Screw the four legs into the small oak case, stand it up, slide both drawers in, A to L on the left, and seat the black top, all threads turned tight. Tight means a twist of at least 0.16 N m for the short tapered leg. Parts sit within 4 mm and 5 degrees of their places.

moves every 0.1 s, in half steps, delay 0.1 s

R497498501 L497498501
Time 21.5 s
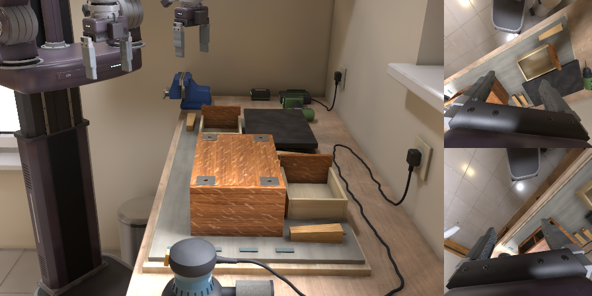C523 R434568519500600501563499577094e385468546 L479566584500600500563500577094e438467618

B502498503
B506492513
B513485525
B520478538
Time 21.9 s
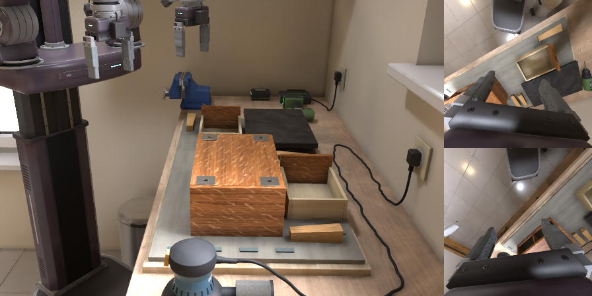C523 R437567518500600500560500580094e387468542 L480566585500600500561500580094e437467616

B527471549
B532466558
B536462566
B539459572
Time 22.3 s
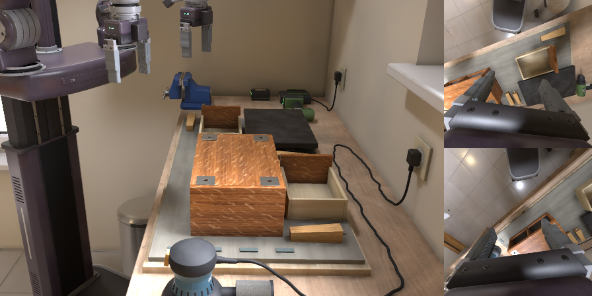C523 R453568509500600501546499589094e400468525 L484566581500600500546500589094e437467607

B542457576
B543456577
B542456576
B540458574
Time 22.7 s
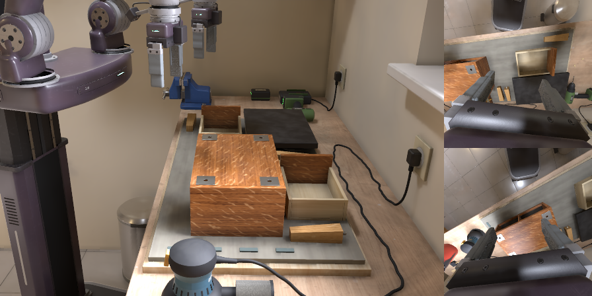C523 R477568502500600501525499597094e421468506 L490566580500600500525500597094e438467594

B538461569
B534465561
B528470552
B522476542
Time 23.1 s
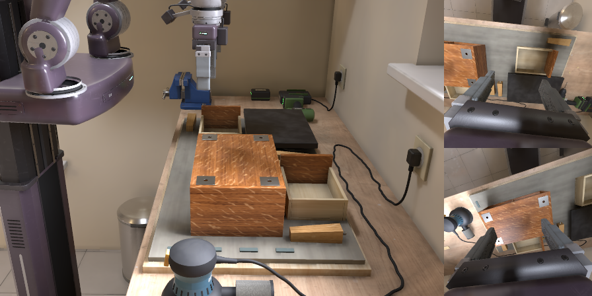C523 R495568501499600501508499600094e437468497 L495566579499600501508500600094e441467586

B516483530
B509490517
hold
hold
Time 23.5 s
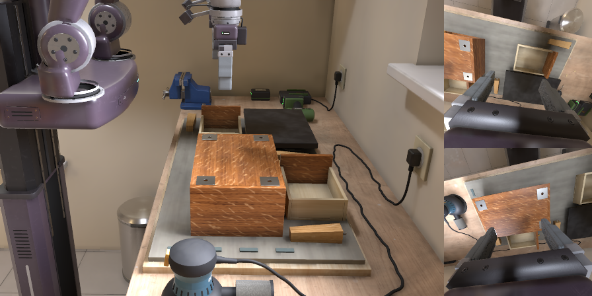C523 R503568502499600501500499600094e447468492 L497566580499600500501500600094e443467582

hold
hold
hold
hold
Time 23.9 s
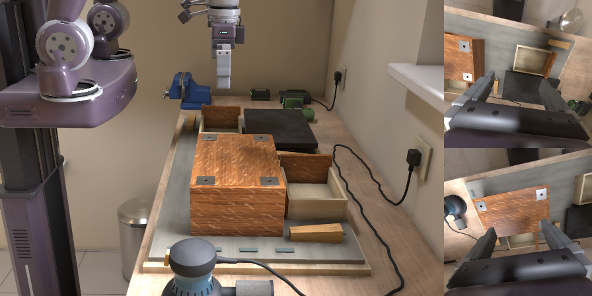C523 R503568502500600501501500600094e448468492 L497566581500600500501500600094e443467582

hold
hold
hold
L485500527500488500460
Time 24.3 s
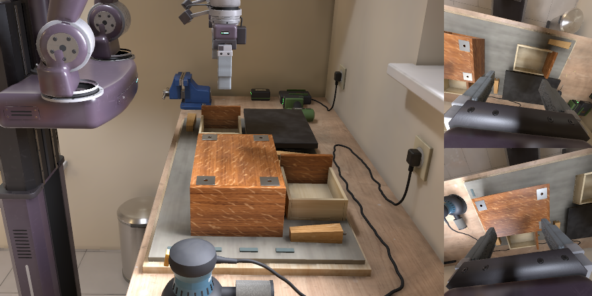C523 R503568502499600501501499600094e448468492 L497566581500600500501500600094e443467582

L474502557500476500460
L461504584500462500466
L452506600500452500500
L449506608503448499500
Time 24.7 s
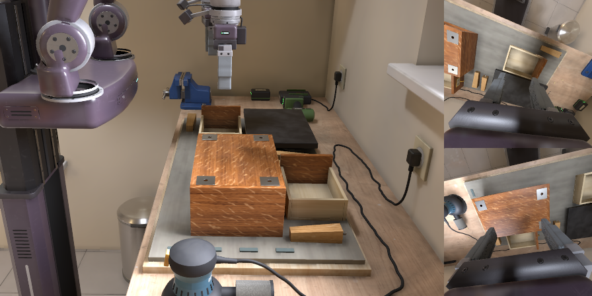C523 R503568502499600501501499600094e448468492 L491567594499600499480500598052e440466585

L449508608503448499500
L450518606502448501500
L452532600502448501500
L457554589504448501500
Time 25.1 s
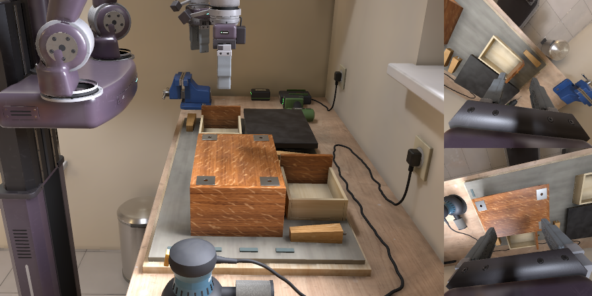C523 R503568502500600501501499600094e448468492 L480572618501600499441501581052e438467593

L464578575504448501500
L473596552502448501500
L481606534502448501500
L485610522502448501500
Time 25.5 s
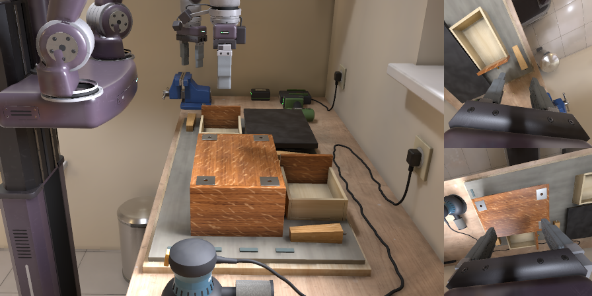C523 R503568502500600501501499600094e448468492 L475588630500600499418501557052e445472604

L489612515502448501500
L490614512503448499500
L491610510503450499500
L491590508503458499500
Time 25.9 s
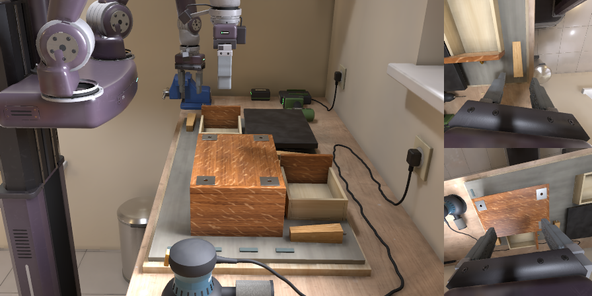C523 R503568502500600501501499600094e448468492 L473613634500600499402500522052e458487619

L492566506503468499500
L493534502503482499500
L496510499
hold
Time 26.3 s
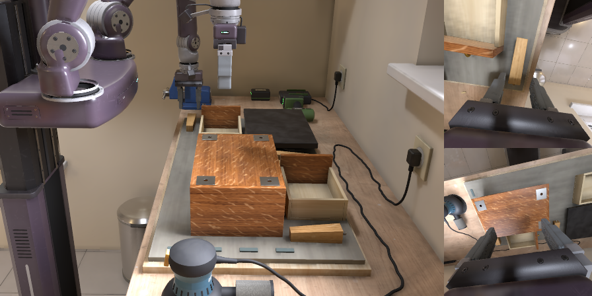C523 R503568503500600501501499600094e448468492 L473625635500600500400500502052e464499626

hold
hold
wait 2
L497496497
hold
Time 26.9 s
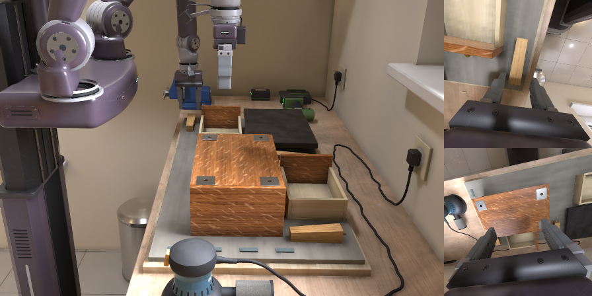C523 R503568502499600500501500600094e448468492 L473625635500600500400500503052e464499626

hold
hold
L501520490500500500494
L505540483499498502500
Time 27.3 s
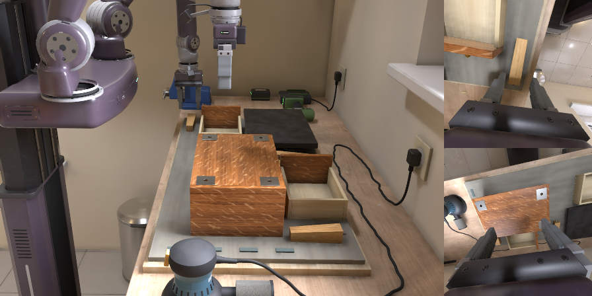C523 R503568502499600501501499600094e448468492 L473625635500600500400500503052e464499626

L505548485
L502546492
L499542496
L497536497
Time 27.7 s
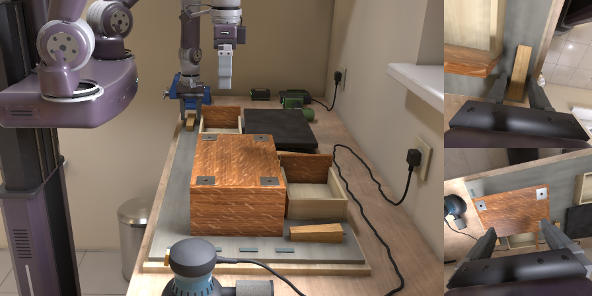C523 R503568502499600501501499600094e448468492 L474636632499600500400499502046e469508628

L497520497
hold
hold
L498498499501500498460
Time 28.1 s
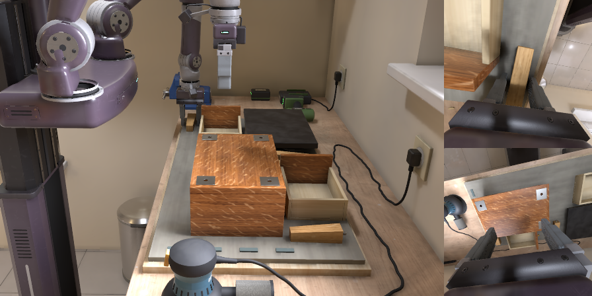C523 R503568502500600501501499600094e448468492 L474640632499600500400499502046e471513629

L498498499500500500460
L498498499500500500460
L499498497500500500490
L499498497500500500490
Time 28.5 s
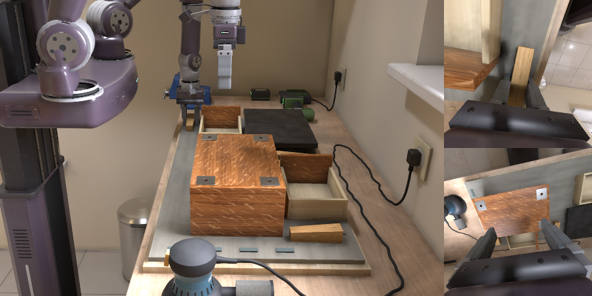C523 R503568502499600501501499600094e448468492 L474640632500600500400500502033e471513629

L499498497500500500490
hold
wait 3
L498498499500500500510
L498498499500500500509
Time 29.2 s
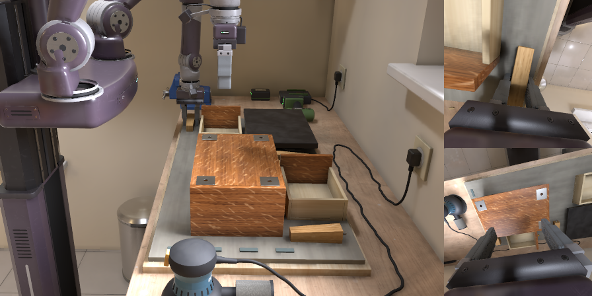C523 R503568502499600501501499600094e448468492 L474640632499600500400499502038e471513629

hold
hold
L497494497
L499490497
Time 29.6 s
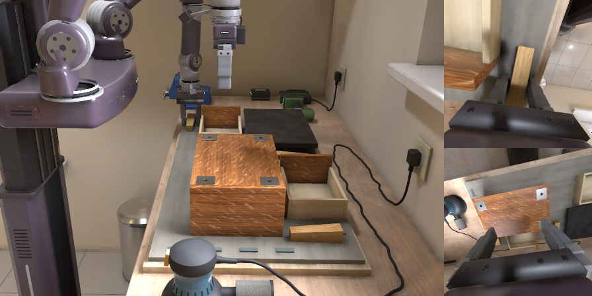C523 R503568502499600501501499600094e448468492 L474640632499600500400499502042e471513629

L499490497501500498460
L498494499501500498460
L498496499500500500490
L498498499500500500490
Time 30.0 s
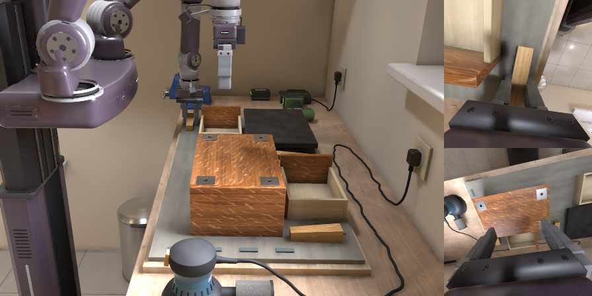C523 R503568502499600501501499600094e448468492 L474638632500600500400500502029e470512629

L499498497500500500490
hold
hold
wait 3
R500496506508484496500 L498486499
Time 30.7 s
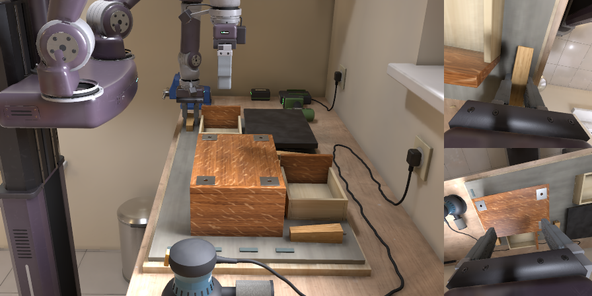C523 R503568502499600501501499600094e448468492 L474638632500600500400500502029e470512629

R501492517517464493500 L498472499
R500488527524446489500 L498458499
R502484534528434484460 L499446497
R501482536528428477460 L499438497498500499500
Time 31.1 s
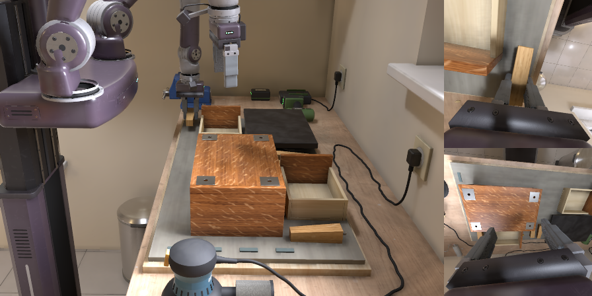C523 R504566508504598517464486592083e445467491 L474630632500600500400500502029e468504627

R503482537530428472467 L501430496494502498500
R503482537529430467500 L502414492488502498500
R503480539527432462500 L506398481484502497500
R501480538526432458500 L513400460480502496500
